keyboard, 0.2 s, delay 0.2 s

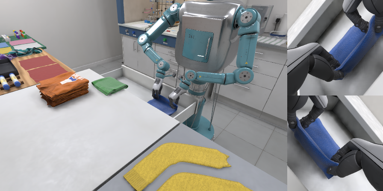R 96 638 975, 4 100 4, -56 6 -82, 6, tips 15 31 126, 22 52 126, 4 52 126. L 195 638 870, 5 100 4, 85 -6 52, 5, tips 16 -31 126, 22 -51 126, 4 -51 126. Base. Camera 1364, 0 54 84, 100 0 0

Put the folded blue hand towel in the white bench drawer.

R> d1 f2 i1 x6 L> f2 x5
